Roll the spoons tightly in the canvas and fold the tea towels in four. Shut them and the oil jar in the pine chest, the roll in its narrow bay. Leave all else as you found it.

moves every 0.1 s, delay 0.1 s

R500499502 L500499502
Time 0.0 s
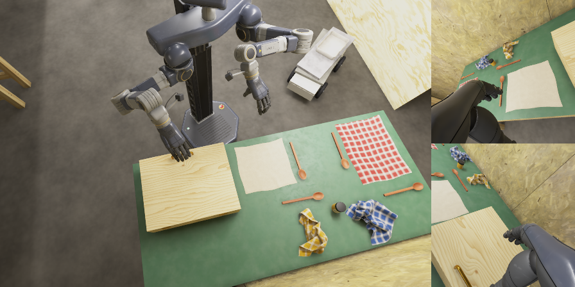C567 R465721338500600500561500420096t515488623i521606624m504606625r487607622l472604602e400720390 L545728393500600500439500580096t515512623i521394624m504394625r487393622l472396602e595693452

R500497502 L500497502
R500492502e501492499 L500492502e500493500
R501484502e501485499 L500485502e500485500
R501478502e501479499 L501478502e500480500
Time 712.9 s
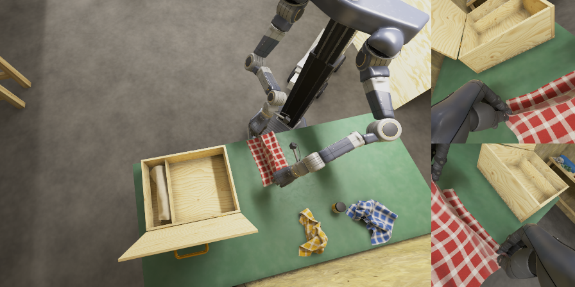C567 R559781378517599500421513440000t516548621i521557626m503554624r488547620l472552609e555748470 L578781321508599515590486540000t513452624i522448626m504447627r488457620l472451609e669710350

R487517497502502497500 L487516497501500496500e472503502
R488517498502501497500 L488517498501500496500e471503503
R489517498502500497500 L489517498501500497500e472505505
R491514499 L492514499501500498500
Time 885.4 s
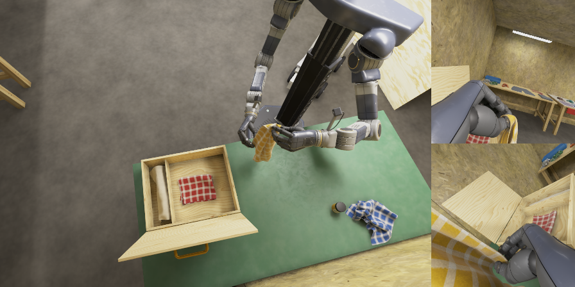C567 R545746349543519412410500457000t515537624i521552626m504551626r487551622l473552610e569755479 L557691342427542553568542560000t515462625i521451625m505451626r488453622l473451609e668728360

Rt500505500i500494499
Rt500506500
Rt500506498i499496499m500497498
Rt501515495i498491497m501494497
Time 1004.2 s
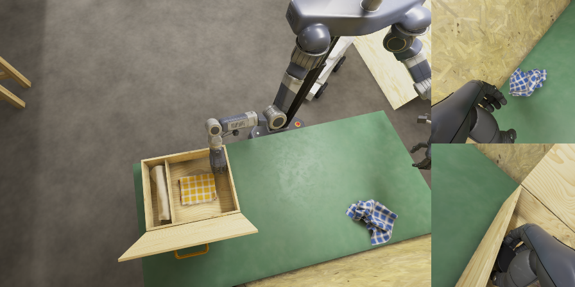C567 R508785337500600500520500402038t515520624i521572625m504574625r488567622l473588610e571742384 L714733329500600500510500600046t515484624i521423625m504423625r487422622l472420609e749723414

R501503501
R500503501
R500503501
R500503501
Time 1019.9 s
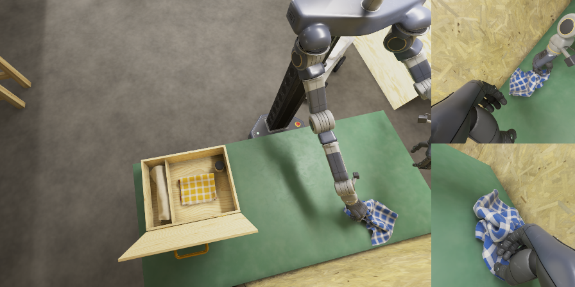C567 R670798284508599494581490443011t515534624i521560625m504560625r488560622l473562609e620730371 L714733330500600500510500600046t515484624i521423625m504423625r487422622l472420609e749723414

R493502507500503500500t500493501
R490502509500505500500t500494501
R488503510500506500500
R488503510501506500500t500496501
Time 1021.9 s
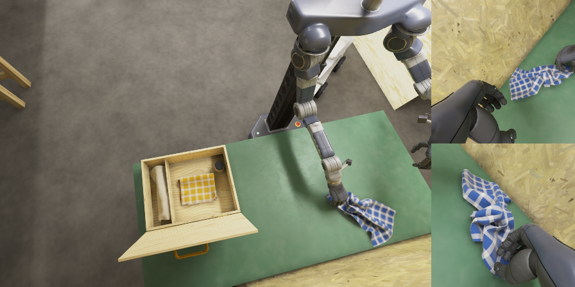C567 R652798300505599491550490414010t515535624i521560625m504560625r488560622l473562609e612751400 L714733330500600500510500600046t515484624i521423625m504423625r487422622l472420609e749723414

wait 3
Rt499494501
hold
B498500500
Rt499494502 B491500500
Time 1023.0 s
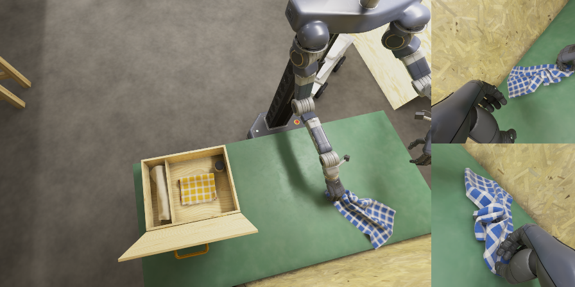C567 R649798309505599491548489413009t514536624i521560625m504560625r488560622l473562609e609751414 L712734339500600501510499600046t515484624i521423625m504423625r487422622l472420609e745723426

Rt501491502 B443499501
B438499501
B436499500
Rt501493501 B434500500
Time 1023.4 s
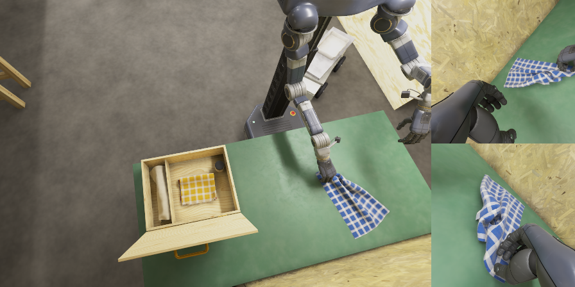C567 R642797335505599490548489413011t514533625i521560625m504560625r488560622l473562609e602751439 L705733364500600500509500600046t515484624i521423625m504423625r487422622l472420609e739723452

Rt501494501 B435500500
B437499500
B442499500
R499504500501500500500t501495501 B447499501
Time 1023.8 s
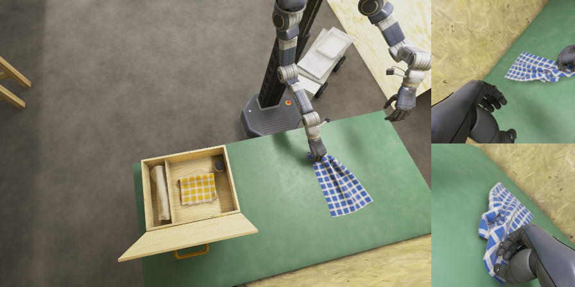C567 R636797359505599490548489413012t515533625i521560625m504560625r488560622l473562609e597751460 L699733388500600500509500600046t515484624i521423625m504423625r487422622l472420609e733723472

B455499501
B464499500
Rt501496500 B475500500
R499504500 B486500500
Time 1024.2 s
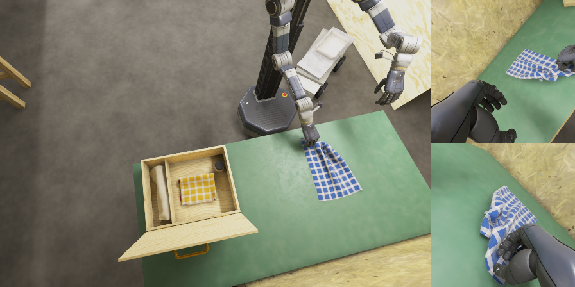C567 R630797380505599491548489413012t515532625i521560625m504560625r488560622l473562609e591751481 L693733410500600500509500600046t515484624i521423625m504423625r487422622l472420609e727723494

Rt501497500
hold
Rt500498501
Rt499500501
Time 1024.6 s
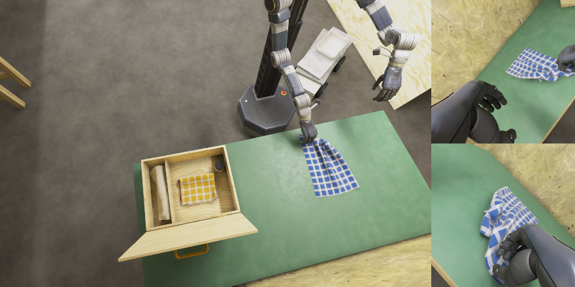C567 R630797381505599491548490413015t516530624i521560625m504560625r488560622l473562609e591751482 L693734411500600500509500600046t515484624i521423625m504423625r487422622l472420609e727723495

Rt499502500
Rt499502500
Rt499501500
Rt499501500
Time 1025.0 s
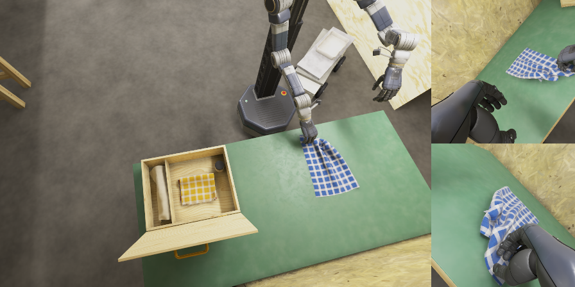C567 R630797382505599491548490413012t516532625i521560625m504560625r488560622l473562609e591751482 L693733411500600500509500600046t515484624i521423625m504423625r487422622l472420609e727723495

hold
Rt499501500
R499500500
R499500502t499501500
R498501504
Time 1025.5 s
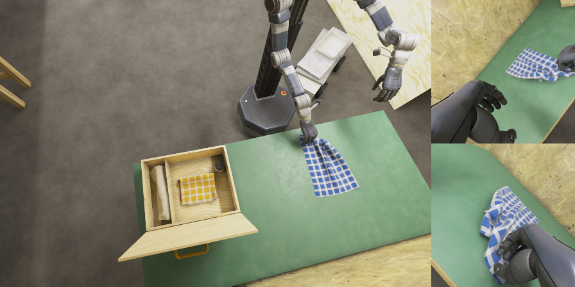C567 R630797382505600492548490413011t515534624i521560625m504560625r488560622l473562609e591751482 L693734411500600500509500600046t515484624i521423625m504423625r487422622l472420609e727723495

R498501508
R497501512
R496501514t500498501
R496502514t500497501
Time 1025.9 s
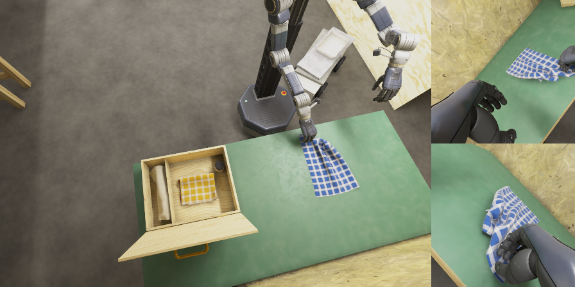C567 R629798385505599491548490413008t514537624i521560625m504560625r488560622l473562609e589753486 L693733411500600500509500600046t515484624i521423625m504423625r487422622l472420609e727723495

R496502514
R496502515t500495501
R496503515
R496503515t501494501
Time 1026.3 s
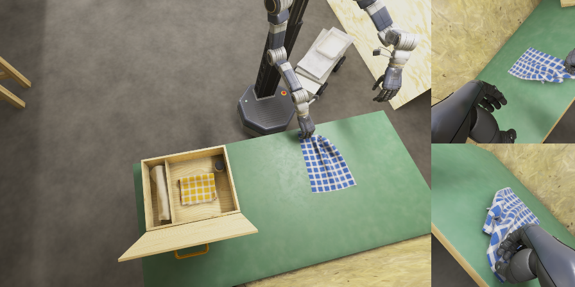C567 R627798390505599491548489413007t514537624i521560625m504560625r488560622l473562609e586754490 L693733411500600500509500600046t515484624i521423625m504423625r487422622l472420609e727723495

R496503514
R497503511t501493501
R497503508t501492502
R498503505
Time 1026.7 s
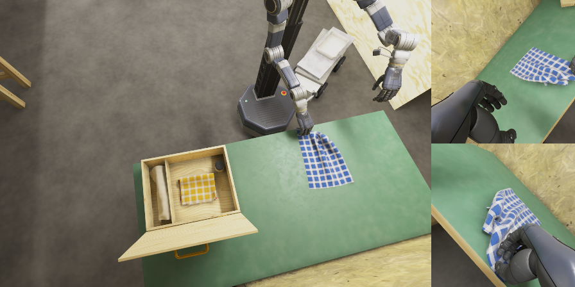C567 R626798395505599491548489413008t515537623i521560625m504560625r488560622l473562609e583755494 L693733411500600500509500600046t515484624i521423625m504423625r487422622l472420609e727723495

Rt501492502
hold
Rt501492502
R499500502500500500500t501488502i500503500m500503500r500503500l500503500
R498500503
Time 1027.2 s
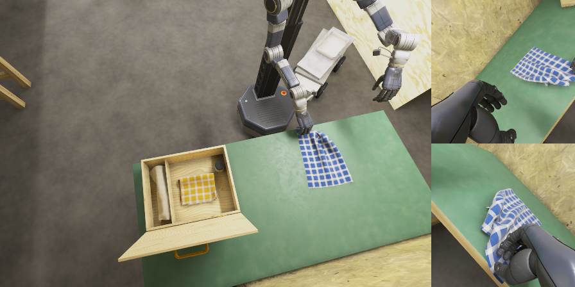C567 R626797395505599491548489413013t515532625i521560625m504560625r488561622l473562609e583755495 L693734411500600500509500600046t515484624i521423625m504423625r487422622l472420609e727723495

R497500504500499499500t500487501i500505500m500505500r500505500l500505500
R497497504
R497496504499499499500t499499499i500505500m500505500r500505500l500506500
R497497505498498499500t500504498l500504500
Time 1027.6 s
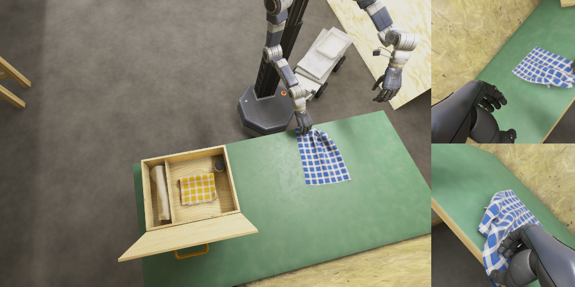C567 R625797397506599491549489414030t515521626i521566625m504565625r488566622l473568609e581756496 L693733411500600500509500600046t515484624i521423625m504423625r487422622l472420609e727723495

R496498506497498499500t500501499i500506500m500506500r500506500l500506500
R494499507496498498500m500505500
R494500508496497497500t500495500i500507500m500507500r500507500l500507500
R493501508496497497500
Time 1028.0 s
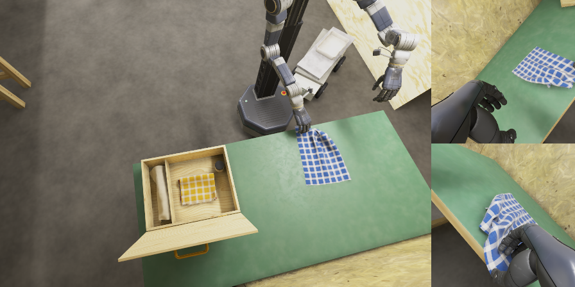C567 R624797399509599486551484416034t515522624i521571625m504571625r488572622l473573609e578756499 L693733411500600500509500600046t515484624i521423625m504423625r487422622l472420609e727723495

R494501507495497497500
R495503506493497495500
R496504504491497494500t500499500m500501500
R496504504490498493500
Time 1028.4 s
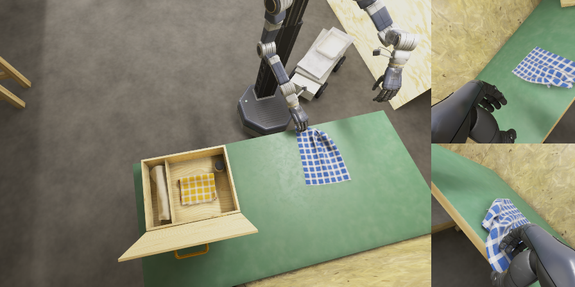C567 R621798401517596476554471421041t515519624i521576625m504575625r488576622l473578609e572756506 L693733411500600500509500600046t515484624i521423625m504423625r487422622l472420609e727723495

R497504503490498493500
R497504503491498493500t500499500
R497503502491498493500
R498503501491499494500
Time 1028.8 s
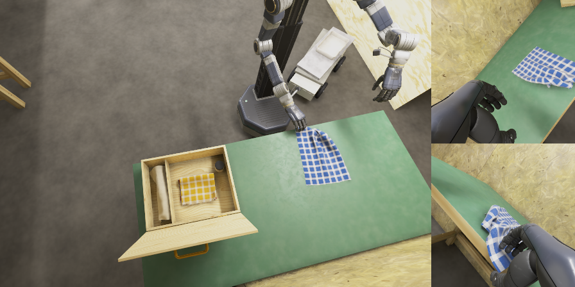C567 R621799402526590465553457427042t515518624i521576625m504576625r488576622l473578609e569756510 L693733411500600500509500600046t515484624i521423625m504423625r487422622l472420609e727723495

R499503500491499494500
R499504501492499494500
R498502501493499495500
R499500500
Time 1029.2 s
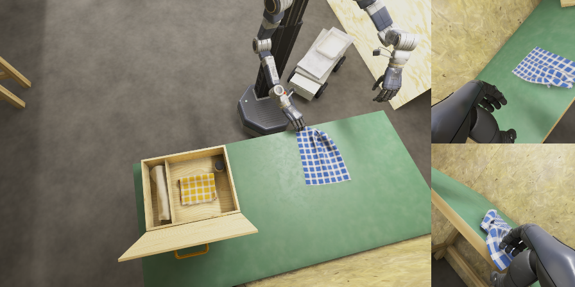C567 R621801401534583455549444434042t515518624i521576625m504576625r488576622l473578609e568756512 L693734411500600500509500600046t515484624i521423625m504423625r487422622l472420609e727723495

R500499500
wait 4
R500499501
hold
hold
hold
R500500501t500502500r500499500l500499500
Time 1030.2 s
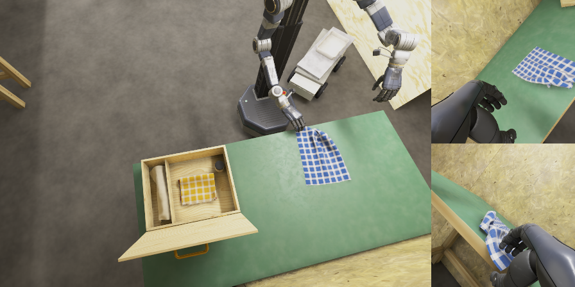C567 R621801401535581454549442435042t515518624i521576625m504576625r488576622l473578609e568756512 L693734411500600500509500600046t515484624i521423625m504423625r487422622l472420609e727723495

Rt500509499i500496500m500498500
Rt500501500i500499500m500499500r500497500l500497500
R501499501t500506499i500497500m500498500
Rt500500501m500498500r500497500l500499500
Rt500502500i500499500m500499500r500496500l500496500
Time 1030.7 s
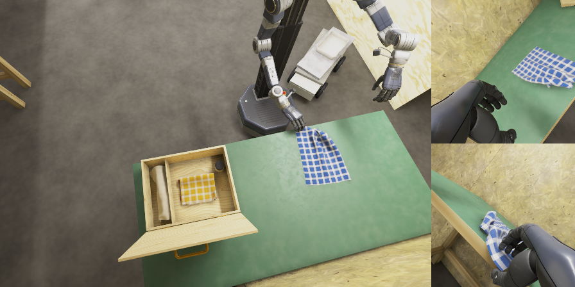C567 R621801401535581454549442435035t515523624i521573625m504574625r488573622l473575609e568756512 L693734411500600500509500600046t515484624i521423625m504423625r487422622l472420609e727723495

R500500501499500500500t500507499i500496500m500498500r500496500l500495500
Rt500502500m500496500l500496500
R500500502i500496500
Rt500499500i500499500m499500500r500497500l500497500
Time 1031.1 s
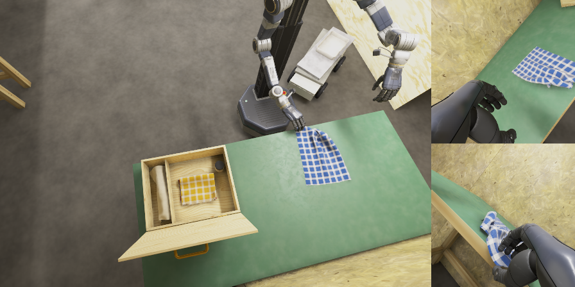C567 R621801401535581453549441435028t515527624i521569625m504571625r488569622l473571609e568756512 L693734411500600500509500600046t515484624i521423625m504423625r487422622l472420609e727723495

Rt501509498i500496499m500499499r500496500l500496500
Rt501517495i500492498m500496499
Rt502519495i499490498
Rt501512496m500496499r500499500l500499500
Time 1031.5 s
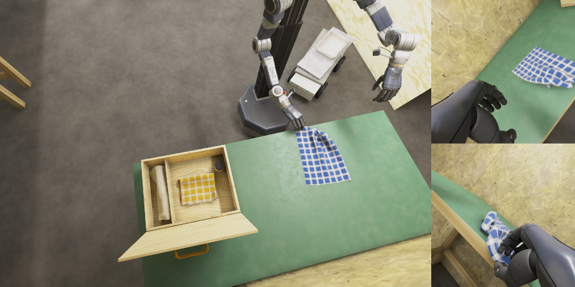C567 R621801401535581453549441435008t516541620i521561623m504567624r488565622l473567610e567756512 L693734411500600500509500600046t515484624i521423625m504423625r487422622l472420609e727723495

Rt500502500i500498500m500498500r500498500l500498500
Rt499496502i500501500r500497500l500497500
R500501501t499493503i500502501r500497500l500497500
Rt499493503i500502501m500500501r500497500l500497500
Rt499494502i500502501
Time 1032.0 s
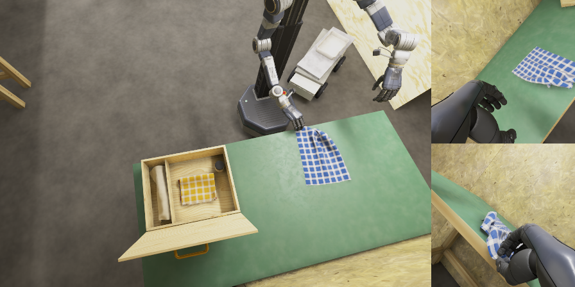C567 R622801401535581453549441435007t516541621i520560624m504565624r488562622l473564610e567756512 L693733411500600500509500600046t515484624i521423625m504423625r487422622l472420609e727723495

Rt500496502
R499501500t500497501r500499500l500499500
hold
Rt500491501i501506501m500503500r500508500l500507500
Ri501507501
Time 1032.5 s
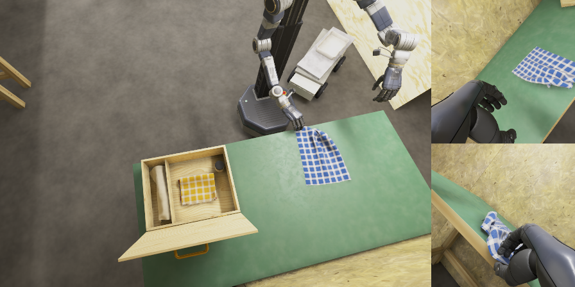C567 R622801401535581453549441436014t515534624i521562624m504565625r488560622l473562609e567756512 L693733411500600500509500600046t515484624i521423625m504423625r487422622l472420609e727723495

R500499501i501508501m500502500l500507500
R500498501i500505501
R500499501i500501500
Ri500498500
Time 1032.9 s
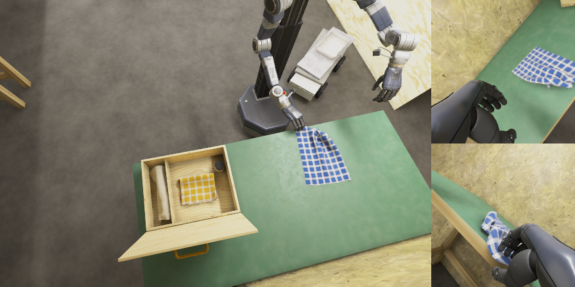C567 R622801401535581453549441435028t515526625i521570626m504568625r488568622l472570610e567756512 L693733411500600500509500600046t515484624i521423625m504423625r487422622l472420609e727723495

hold
Rt500502500i500499500r500499500l500499500
R499500500499500499500t500509498i499497499m500499500r500495500l500495500
R500501500498500498500t500501500i500498500r500496500l500496500
R500501501497500498500t500506499i500496500m500499500r500496500l500496500
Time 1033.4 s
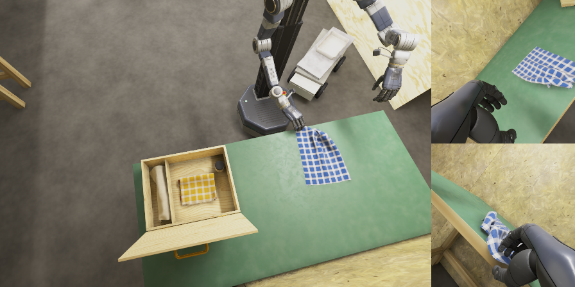C567 R621801401536580452548440436022t515530624i521567625m504568625r488566622l472567610e567756512 L693733411500600500509500600046t515484624i521423625m504423625r487422622l472420609e727723495

R500500501497500498500t500498500i500500501m500499500r500499500l500499500
R499500501498500498500t500501500i500499500r500498500l500498500
R500499500498500498500t500506499i500496499m500498500r500498500l500498500
R500499500498500498500t500502501i500496500m500496501r500499500l500499500
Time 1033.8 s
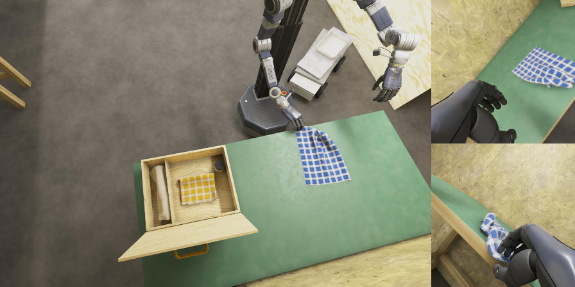C567 R622801401538577449546437438020t515530624i521566626m504566625r488563622l472565610e568756512 L693733411500600500509500600046t515484624i521423625m504423625r487422622l472420609e727723495

R500499501498500498500t500502501i500495500m500496500r500498500l500499500
R500499501498500499500m500495500
R500500501498500499500t500507498i500496499m500497499r500495500l500495500
Rt500500499i500499500m500498500r500500499l500499500
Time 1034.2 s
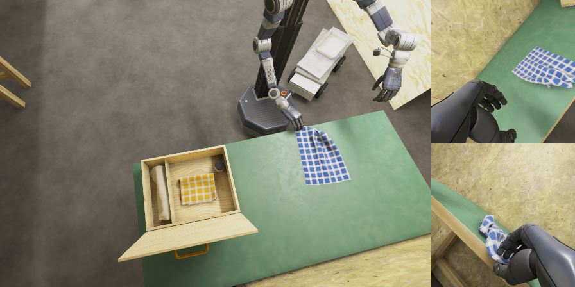C567 R622801401540575447545434440013t515533625i521561626m504562625r488561622l472563610e568756512 L693734411500600500509500600046t515484624i521423625m504423625r487422622l472420609e727723495

Rt500499500i500499500r500501500
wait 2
Rm500498500
hold
R500500501r500499500
R500500501499500499500i500499500
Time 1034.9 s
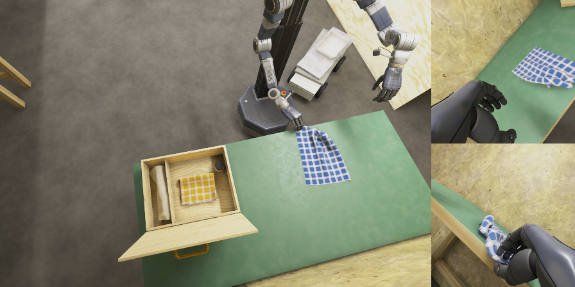C567 R622801401540574446545433441012t515534624i521560626m504561626r488561622l472562610e568756512 L693734411500600500509500600046t515484624i521423625m504423625r487422622l472420609e727723495

Rt500502499i500498499m500498499r500493500l500494500
R500499500499500499500t501509497i500495498m500496498
Rt500502499i500498499m500498499
R500499501499500499500t501507498i499496499m500497499
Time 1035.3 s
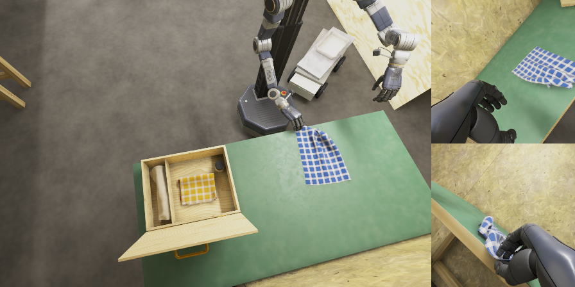C567 R622800400541573445544431442004t516539622i521557624m504558625r488555622l472557610e568756512 L693734411500600500509500600046t515484624i521423625m504423625r487422622l472420609e727723495

Rt501512496i499493498m500496499
R500499501499500500500t502516494i499491497m500495498
Rl500499500
Rt501514495i500491497r500499500
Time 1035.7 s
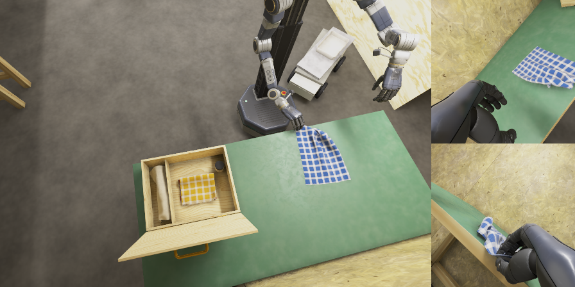C567 R623800401542572444543431443000t516542622i521557625m504556624r488554622l472556610e568756512 L693733411500600500509500600046t515484624i521423625m504423625r487422622l472420609e727723495

hold
Ri500490497m501496499r500499500l500499500
Rt501514494i499489496r500498500l500498500
R499500501
Rt501515494i499488496m500495499
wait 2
Rt502516493m500495498r500498499l500499500
R499497501501500501500i500488496
R499491502503501502500
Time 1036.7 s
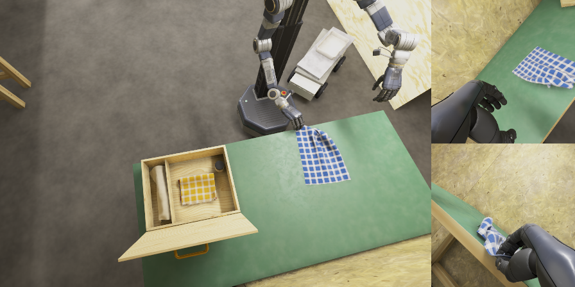C567 R622800401542572445544431443000t516542623i521557625m504555625r488552622l472553610e568756512 L693734411500600500509500600046t515484624i521423625m504423625r487422622l472420609e727723495

R500485502505501502500
R500481502505501503500t502517493i498488495r500499500l500499500
R499480501505501504500
R500479501505501504500
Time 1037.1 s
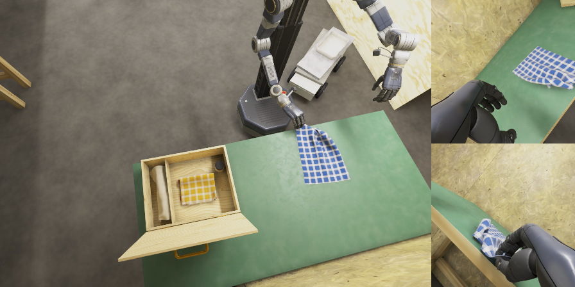C567 R622794401537578449546437437000t515542623i521556626m504554625r488550621l472552610e565755514 L693734411500600500509500600046t515484624i521423625m504423625r487422622l472420609e727723495

R500480500506502503500
R500481499506502503500i500487495
R500479498506501504500
R500475497507501506500
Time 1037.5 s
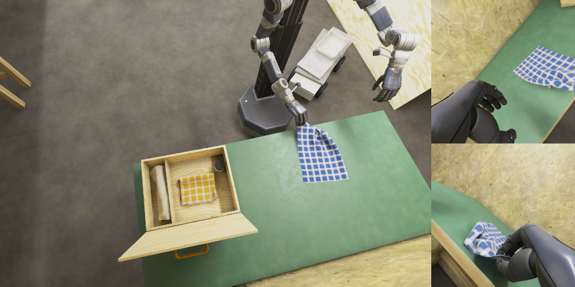C567 R622787401533583454547444432000t515542623i520557626m504554625r488550621l472552610e565755514 L693733411500600500509500600046t515484624i521423625m504423625r487422622l472420609e727723495

R499472496509503506500
R498470495508503505500
R498469494508503505500
R499468494508502505500
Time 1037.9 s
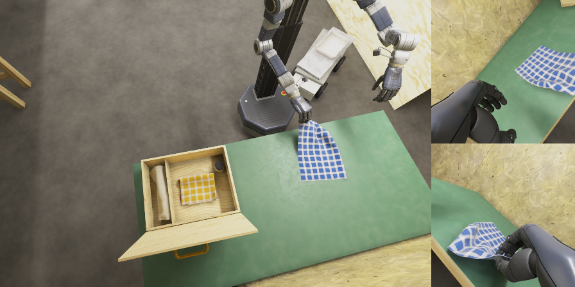C567 R622775399525590463549456425000t515542623i521557626m504554625r488550621l472552610e570756509 L693734411500600500509500600046t515484624i521423625m504423625r487422622l472420609e727723495

R499468495507502505500
R499468495507502504500e526497473
R500467495507502504500
R501468496506502504500
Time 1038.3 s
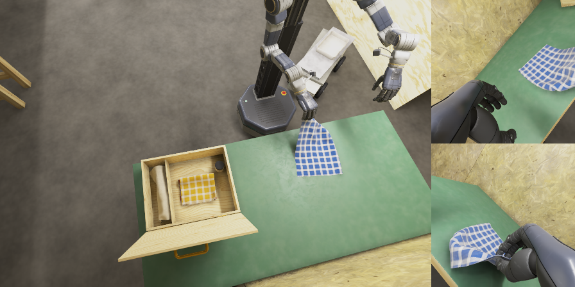C567 R621762397517595473549468419000t515542623i521557626m504554625r488550621l472552610e579756498 L693734411500600500509500600046t515484624i521423625m504423625r487422622l472420609e727723495

R499468496504502503500
R499468496504501502500m501495498
R499467496504501502500
R499467497504501502500
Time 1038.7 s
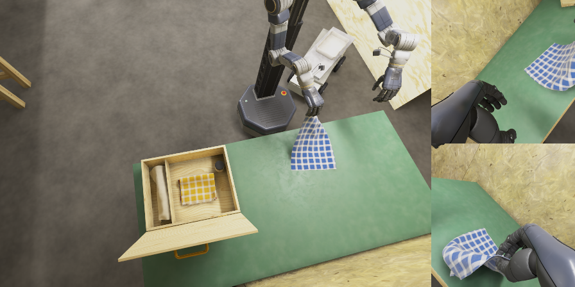C567 R621748395512597480548476416000t515542623i521557626m504554625r488550621l472552610e590752485 L693734411500600500509500600046t515484624i521423625m504423625r487422622l472420609e727723495

R499471497503501502500
R499477498503501502500t502517493
R499485499
hold
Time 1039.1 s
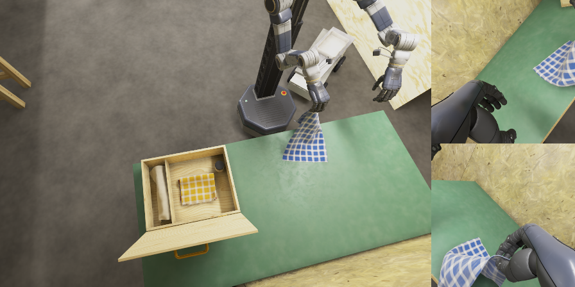C567 R621736393509598485548482414000t515542623i521557626m505554625r488550621l472552610e597746474 L693734411500600500509500600046t515484624i521423625m504423625r487422622l472420609e727723495

R499498501
hold
hold
hold
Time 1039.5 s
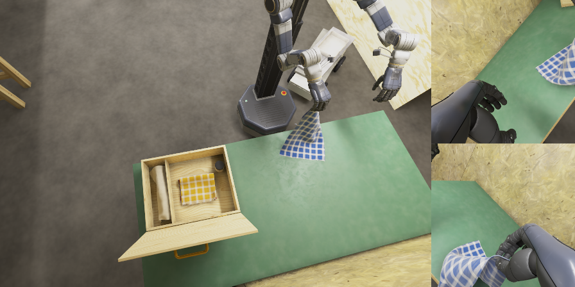C567 R621734393509599485548483414000t515542623i521557626m505554625r488550621l472552610e598745473 L693733411500600500509500600046t515484624i521423625m504423625r487422622l472420609e727723495

hold
R499500501
hold
hold
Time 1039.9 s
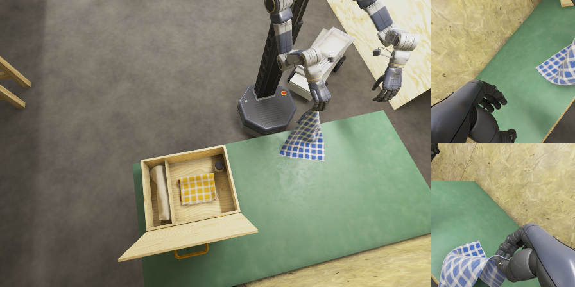C567 R621734393509599485548483414000t515542623i521557626m505554625r488550621l472552610e597745473 L693734411500600500509500600046t515484624i521423625m504423625r487422622l472420609e727723495

hold
hold
hold
hold
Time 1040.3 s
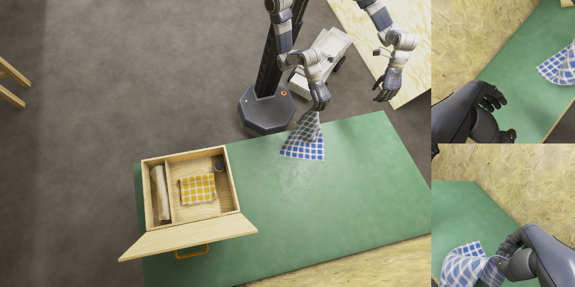C567 R621734393509598485548483414000t515542623i521557626m505554625r488550621l472552610e597745473 L693734411500600500509500600046t515484624i521423625m504423625r487422622l472420609e727723495

hold
hold
hold
hold
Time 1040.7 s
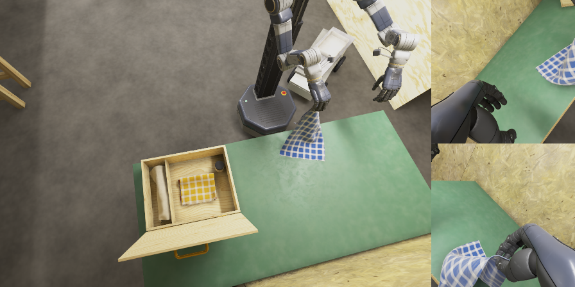C567 R621734393509598485548483414000t515542623i521557626m505554625r488550621l472552610e597745473 L693734411500600500509500600046t515484624i521423625m504423625r487422622l472420609e727723495

hold
hold
R496501496500501500500
R493504490
